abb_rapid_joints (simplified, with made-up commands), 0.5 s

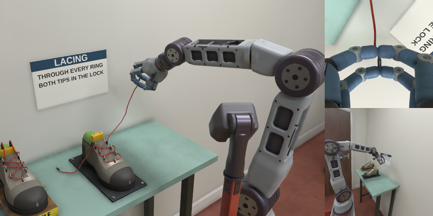R joints -18 -14 112 -8 29 -27, 812 137 287, 78 17 -61, 35 69 63, 0, tips 19 -8 130, 18 5 130, -18 8 131, -18 -6 131. Torso joints 174. Base. Camera -189 696 697, 76 -51 -41, -55 -84 2
MoveAbsJ [-17.5,-14.0,112.4,-8.4,29.4,-26.6], v10, fine, tool0;
g_MoveTo 0.0;
Set_thumb [18.7,-7.8,129.6];
Set_index [18.4,5.1,130.3];
Set_middle [-18.4,7.8,131.4];
Set_ring [-18.4,-6.2,131.3];
Set_torso [173.7];
Set_base [0.0,0.0,0.0];

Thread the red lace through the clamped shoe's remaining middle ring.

MoveAbsJ [-17.3,-8.8,106.9,1.8,41.6,-47.6], v100, fine, tool0;
Set_thumb [18.7,-6.6,128.8];
Set_index [18.4,2.8,128.8];
Set_middle [-18.4,3.7,129.1];
Set_ring [-18.4,-1.9,129.2];
Set_base [0.1,0.0,0.0];
